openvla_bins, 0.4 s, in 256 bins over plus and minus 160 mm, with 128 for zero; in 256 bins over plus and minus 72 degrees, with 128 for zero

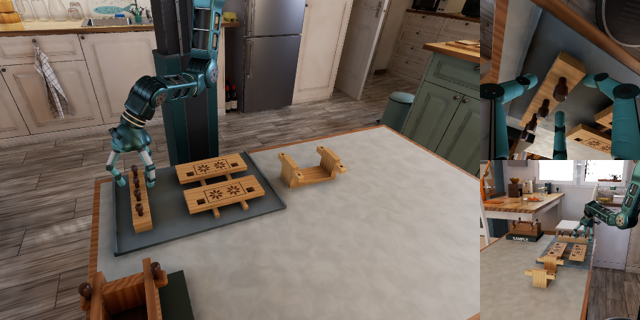R -283 50 767, 6 92 39, 93 -19 31, 78, tips 0 -47 152, 41 23 152, -41 24 152. Base. Camera 534, 2 -82 -57

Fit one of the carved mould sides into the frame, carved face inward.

128 139 136 128 128 127 63 128 140 117 118 122 118 138 122 117 128 128 128
